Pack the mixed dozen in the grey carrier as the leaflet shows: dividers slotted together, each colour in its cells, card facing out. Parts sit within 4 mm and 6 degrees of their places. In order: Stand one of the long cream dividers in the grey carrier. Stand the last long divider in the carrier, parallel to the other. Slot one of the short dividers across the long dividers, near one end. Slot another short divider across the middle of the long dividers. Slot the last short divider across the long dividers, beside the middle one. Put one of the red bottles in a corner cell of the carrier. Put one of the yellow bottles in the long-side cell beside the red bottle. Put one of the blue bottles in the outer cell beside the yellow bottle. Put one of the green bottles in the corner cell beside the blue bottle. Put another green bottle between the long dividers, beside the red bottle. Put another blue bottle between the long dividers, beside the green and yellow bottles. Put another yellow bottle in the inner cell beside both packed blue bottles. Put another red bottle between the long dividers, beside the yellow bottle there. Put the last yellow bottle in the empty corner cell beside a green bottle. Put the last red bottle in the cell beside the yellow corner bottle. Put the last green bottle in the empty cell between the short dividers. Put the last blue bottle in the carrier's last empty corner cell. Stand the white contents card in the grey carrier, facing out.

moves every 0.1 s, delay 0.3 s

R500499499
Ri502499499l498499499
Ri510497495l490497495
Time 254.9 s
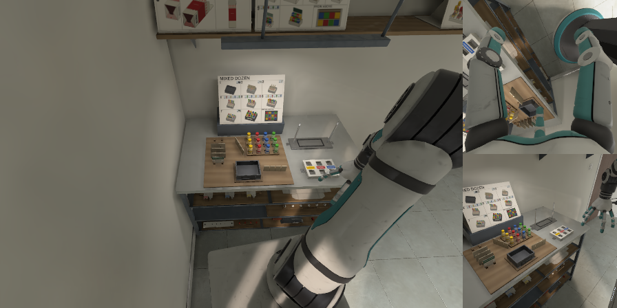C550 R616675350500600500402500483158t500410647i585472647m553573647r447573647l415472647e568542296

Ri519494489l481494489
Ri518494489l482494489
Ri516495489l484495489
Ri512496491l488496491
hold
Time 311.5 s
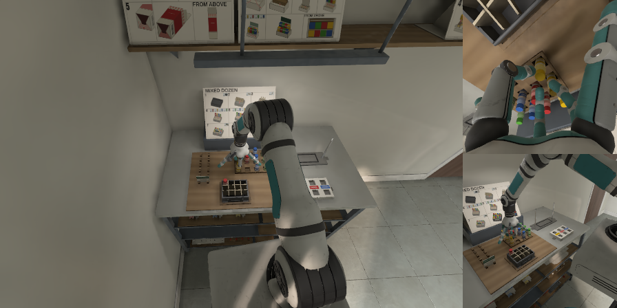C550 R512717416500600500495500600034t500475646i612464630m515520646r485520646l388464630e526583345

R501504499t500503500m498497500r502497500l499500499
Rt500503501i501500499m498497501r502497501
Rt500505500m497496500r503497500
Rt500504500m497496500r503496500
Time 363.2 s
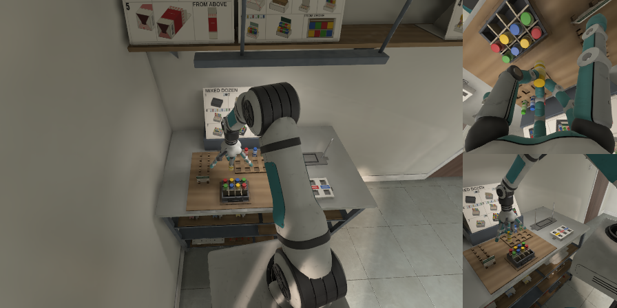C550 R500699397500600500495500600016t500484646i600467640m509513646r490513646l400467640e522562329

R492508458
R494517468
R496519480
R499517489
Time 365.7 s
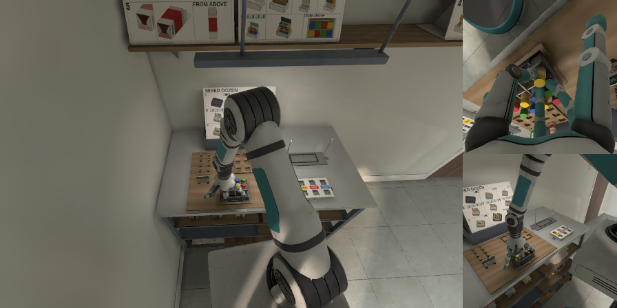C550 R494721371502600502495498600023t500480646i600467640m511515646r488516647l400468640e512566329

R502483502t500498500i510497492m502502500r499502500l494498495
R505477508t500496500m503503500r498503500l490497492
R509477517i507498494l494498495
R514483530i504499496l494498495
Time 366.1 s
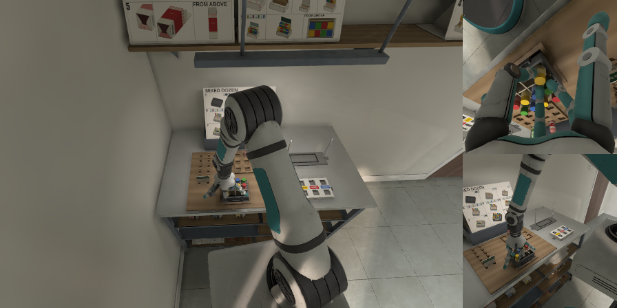C550 R494717371502600502495498600026t500479646i604466637m512517646r487517647l395466636e513564327

R517491540499500500500i503499497
R520494545i504499496
R521495546i504499496
R520496545500500501500
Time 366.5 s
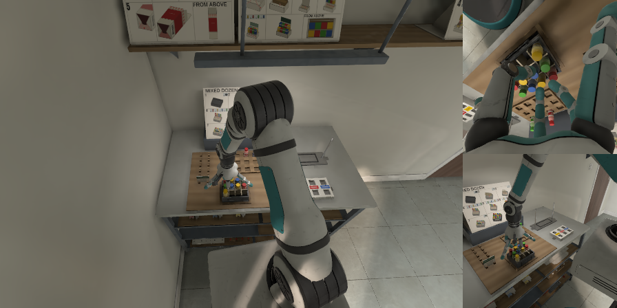C550 R499710384502600502495499600033t500476646i609465633m515520646r486520647l388463630e519563329

R520497545
R521498546
R521500546
R520502546500500500500
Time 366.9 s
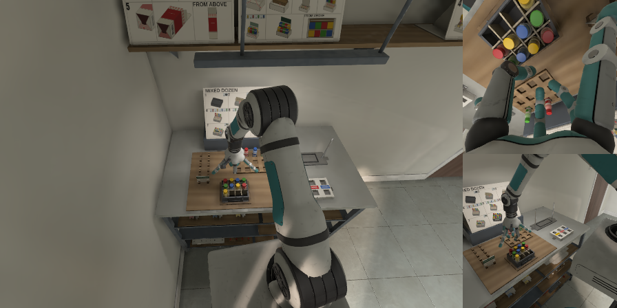C550 R507709404501600500495500600033t500475646i609465633m515520647r486520647l388464630e524571337

R520503546
R520504545
R520506543
R518509539
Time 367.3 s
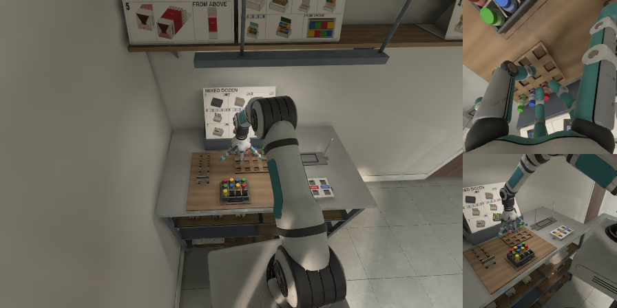C550 R516710425501600500495500600033t500475646i609465633m515520647r486520647l388464630e529584345

R513512530
R508514517501500501500
R504513507
hold
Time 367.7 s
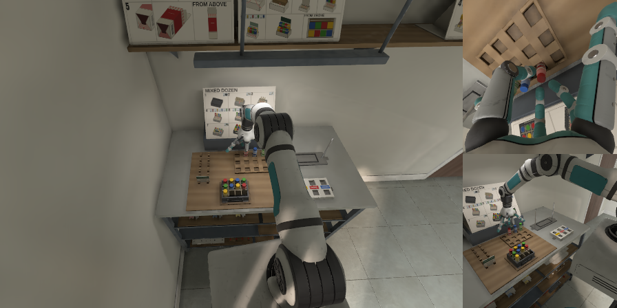C550 R523714442501600499495501600033t500475646i609465633m515520647r486520647l388464630e533603352

hold
hold
hold
hold
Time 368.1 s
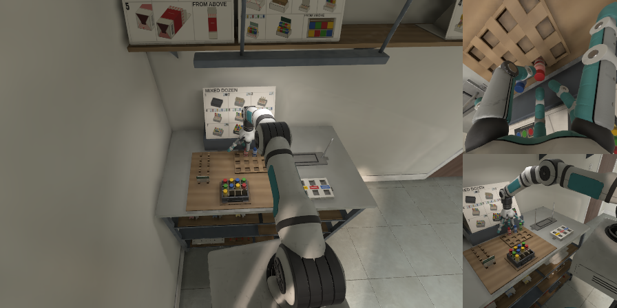C550 R524717444500600500495500600033t500475646i609465633m515520647r486520647l388464630e533608353

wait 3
R500505498t500502500m498498500r501498500
R500511497t500502499i503499497m498498499r501498499
R500510498t500505498i501499499m497496498r503495498l501501501
R500505499t500502500i504498496m499498500r502498500l499500499
Rt500502501m498498501r502497501
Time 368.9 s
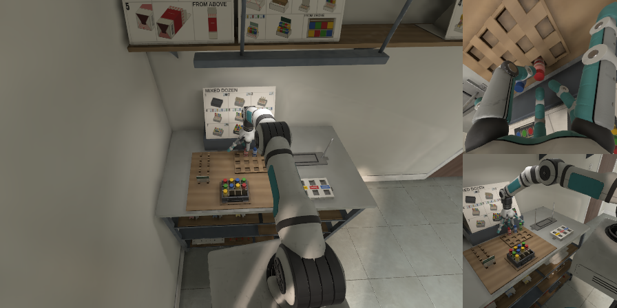C550 R524719444500600500495500600031t500476646i609465633m514519647r486519647l388464630e533610353

R501499499t500502501m498498501r502498501
Rt500503500m497497500r503496500
Rt500504500m497496500r503496500
Rt500504501m497496500r503496500
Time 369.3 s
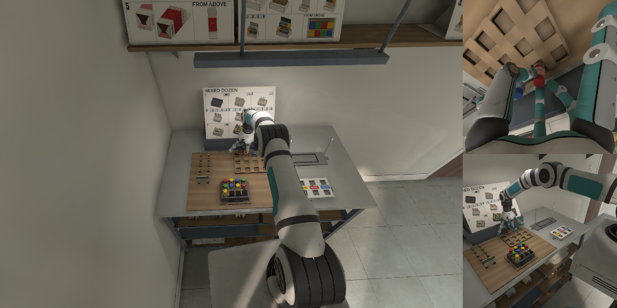C550 R523722444500600500495500600025t500479646i610464631m512517647r488516647l390464632e533611353

R501493499t500499500m497496500r500500499
R501485498t500501499m499499499r501498498
R500475495t500505497i501500499m498497498r503495497l499499499
R498468490t500508496i498501502m498496497r504494497l502500502
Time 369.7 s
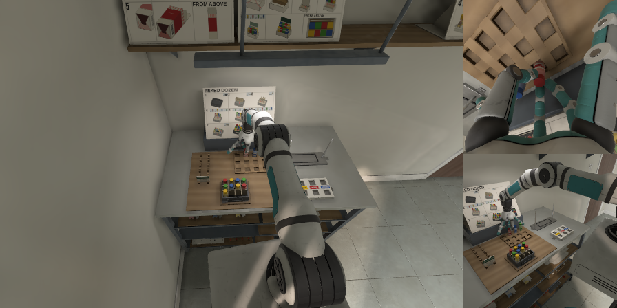C550 R524721444500600500495500600018t500482647i611464631m509513647r490514648l390464631e533610353

R494469479i495502505l505502504
R491477467i493502505m497496497l507502506
R488483458t500508496i493502505m497496497r504494497l506502505
R487485453i494502505m497495497l506502505
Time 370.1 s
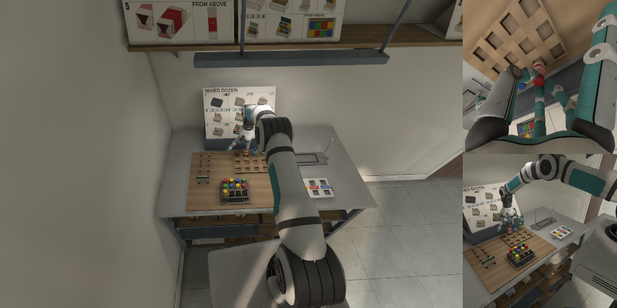C550 R523710441500600501495499600016t500483646i609464632m509512646r491513646l390464632e533596350

R487486451t500509496i494502504m496495497r504493497
R487487451i494502504r504493496
R486489451
R486490450i496502502r504492496
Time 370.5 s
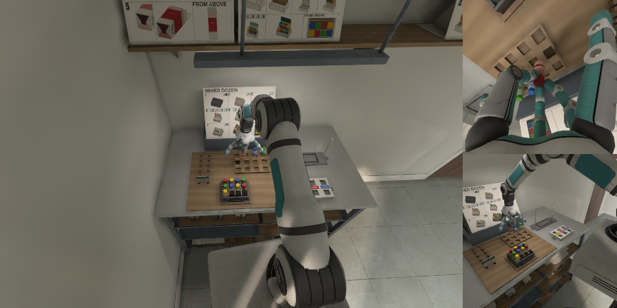C550 R517703422500600501495499600016t500483646i602467638m509512646r491513647l398467638e530575341

R486492450
R486494450499500500500i496501502
R486497450i496501502
R487500450
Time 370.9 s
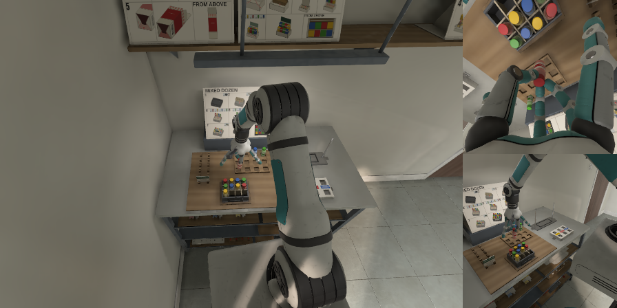C550 R511699401500600501495499600016t500483646i595469642m509512646r491513647l400467640e527561330

R489507457
R491516466i497501501m497494497
R494520478
R498518488
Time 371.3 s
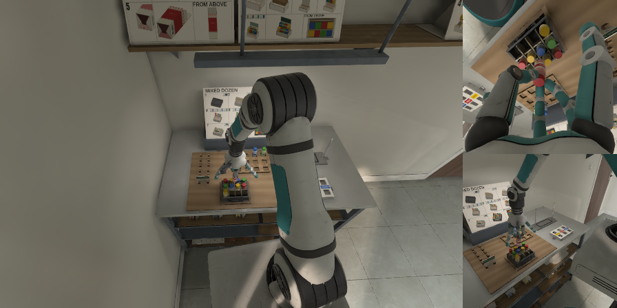C550 R504698379500600501495499600016t500483646i591470644m509512646r491513647l400467640e523554321

R500511494
hold
hold
hold
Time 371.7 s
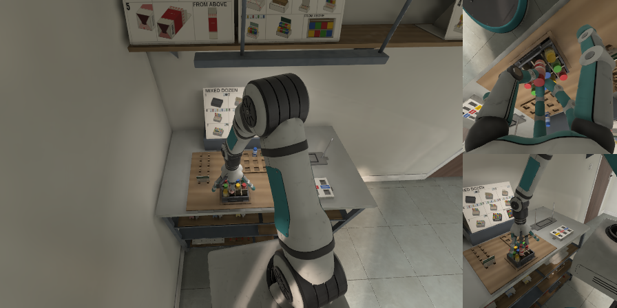C550 R502707371500600500495500600015t500483646i588471645m509512646r491513647l400467640e521556323

R501500500500500499500
R501501501500500497500
R501505501
R501509500
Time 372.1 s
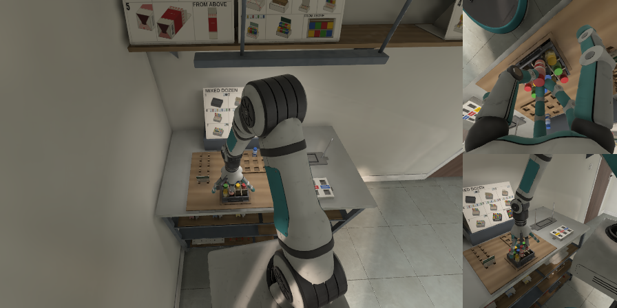C550 R502707371500600500495500600015t500483646i588471645m509512646r491513647l400467640e520556323

R501516499
R501522498
R501521499
R501517500t500507497m497496498r502494497
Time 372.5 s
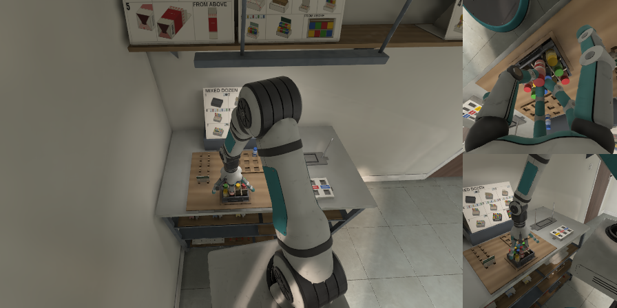C550 R502710372503600500495500600015t500483646i588471645m509512646r491513647l400467640e519560326

R501511499t500502499m499499499r501498499
R502505498t500499500m500501500r500501500
R502501499m501501500r500501500
Rr499501500
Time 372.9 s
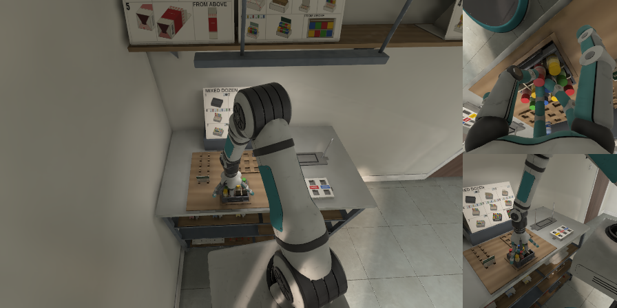C550 R502719371503600500495500600016t500483647i588471645m509512646r491513647l400467640e517565330

Rt500499500m501501500
Rt500497500m502502500r498502500
Rt500496500m502503500r498503500
Rt500498500i504499498m502503500r498503500l498499498
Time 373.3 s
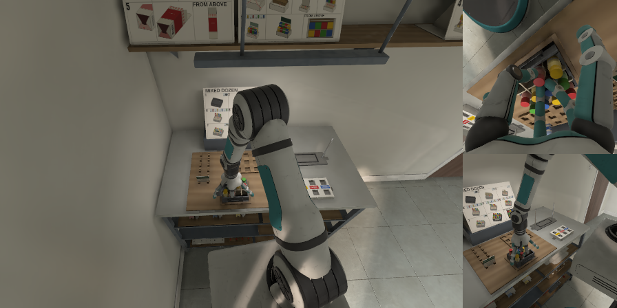C550 R502720371503600500495500600019t500481647i588471645m510513647r490514647l400467640e517566331

R501495499i511496494l494498496
R501488500
R504481504t500498500i513496492m502502500r498502500l493498494
R510478511t500497500i512496492m503503500r498503500l493498494
